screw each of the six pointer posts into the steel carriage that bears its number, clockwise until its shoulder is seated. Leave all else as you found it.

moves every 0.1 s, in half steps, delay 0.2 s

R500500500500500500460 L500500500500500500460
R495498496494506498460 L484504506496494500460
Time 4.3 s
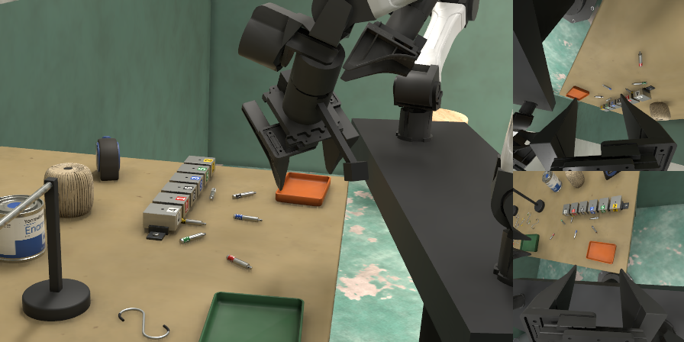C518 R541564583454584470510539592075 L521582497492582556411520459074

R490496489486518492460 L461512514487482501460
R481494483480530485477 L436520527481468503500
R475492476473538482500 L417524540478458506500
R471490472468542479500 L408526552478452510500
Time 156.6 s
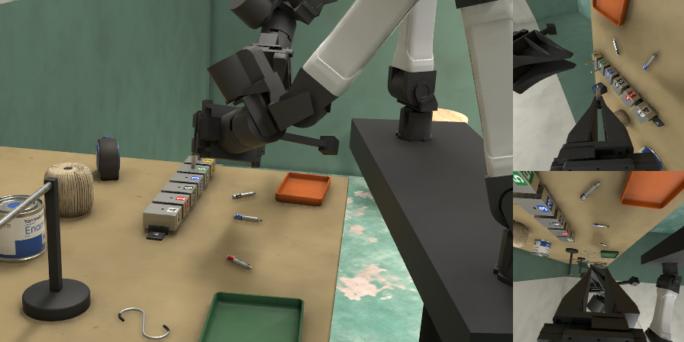C518 R507579551483561422596494474024 L490583531457549576503585447007

R504490515529536493500 L449540497444484493500
R502484512523530497500 L458534491444486493500
R500484509515522500500 L465524485443490495500
R498486506510516502500 L472516479442494497500
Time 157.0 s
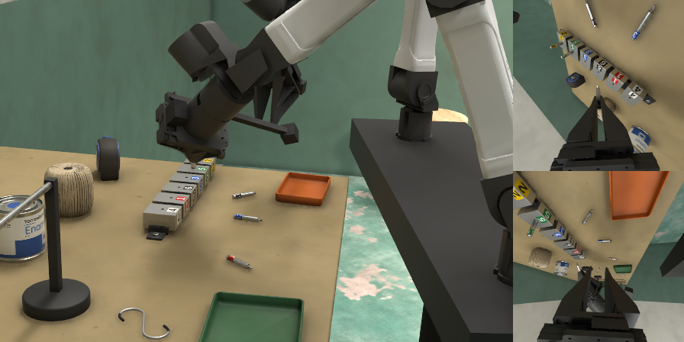C518 R508580555472576442587494451024 L478589530452574547514560421007

R499488502506510501500 L480508476442496497500
R500488500 L490502472442498497500
L496498470445500496500
L497498471451502498500
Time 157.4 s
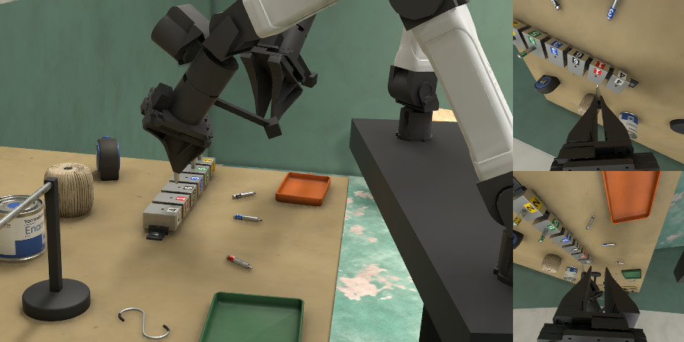C518 R508580557468580448583497444024 L474591525453587514519526405007

L493502475460504498500
L492510483470504498500
L484518491481502498500
L479526498494500499500
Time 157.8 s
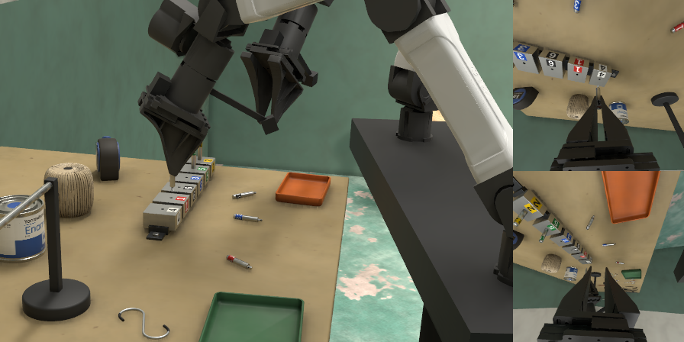C518 R509580557469580448583497444024 L472591519454588489517497402007

L478528501500500500500
L484524502
L487518501
hold
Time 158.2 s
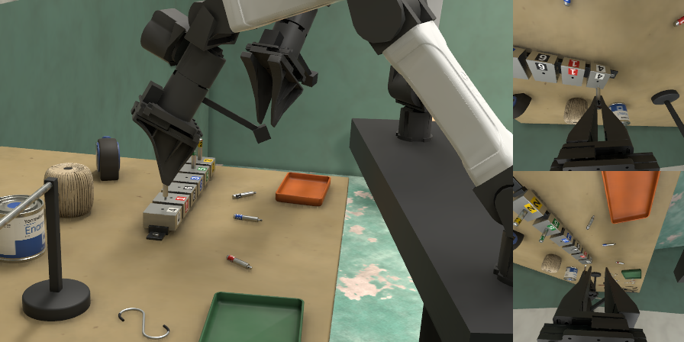C518 R509580557469580448583497444024 L470595519454588488517496402007

hold
hold
L492510499499500502500
L492516499
L494518498497498501500
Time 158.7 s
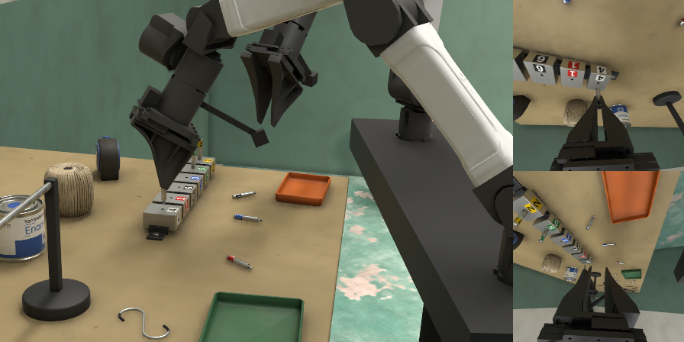C518 R509580557469580448583497444024 L470595520454588489518496402007

L499520493
L500524491495498496500
L502526494
hold
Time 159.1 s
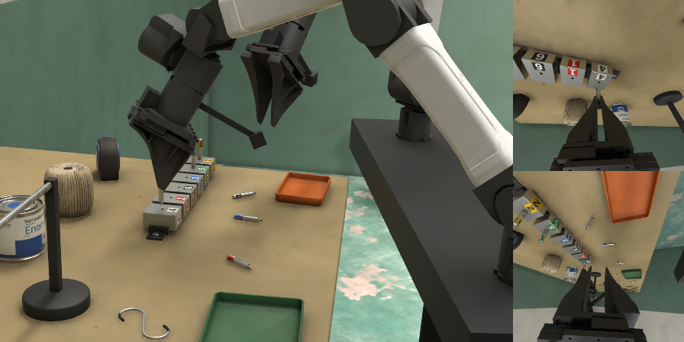C518 R509580557469580448583497444024 L469596520454588488518496402007

hold
L496502498502516501500
L494494499504536500500
L496494500507566499500
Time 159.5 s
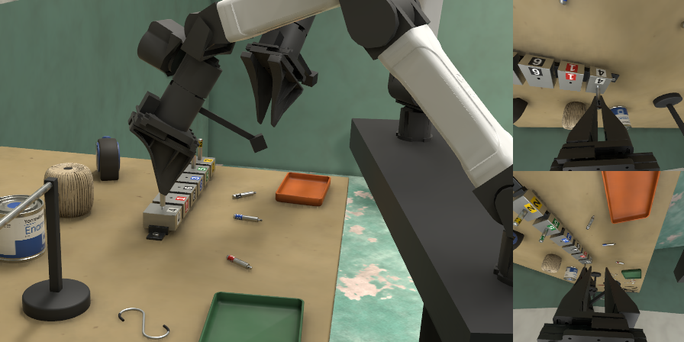C518 R509580557469580448583497444024 L470597519454588489515495401007

L497496501507592499500
L497502501505606498500
L500508500504610495500
L500510500504610495500
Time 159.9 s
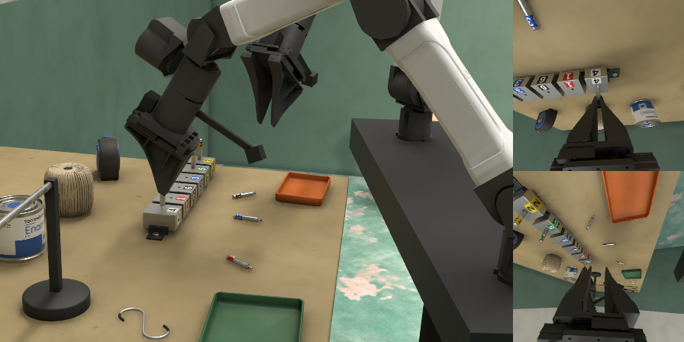C518 R508580557468580448583497444024 L469597520458589516460498409007

L500508500506604496500
L500508500504586495500
L501506498503566497500
L499506497503550499500
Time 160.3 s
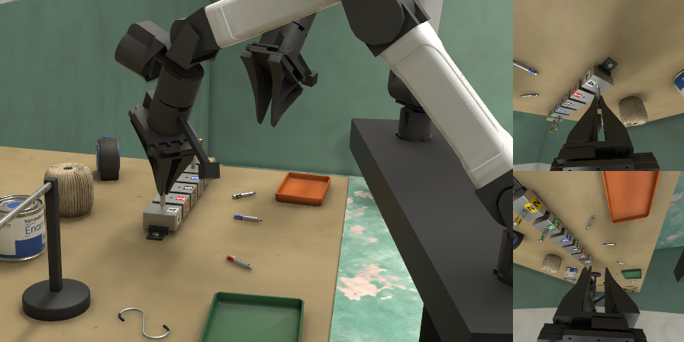C518 R509580557468580448583497444024 L470598520481589541410501456007

L499506497501538498500
L499506497501530498500
L499506497501524498500
L499508497501522498500
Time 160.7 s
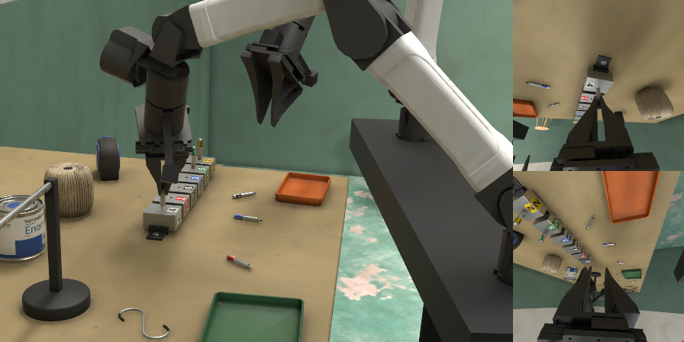C518 R508580557468580448583497444024 L470597520495588546401502486007

L497506497501518498500
L499508497501514498500
L499508497501510498500
L499508497501506498500
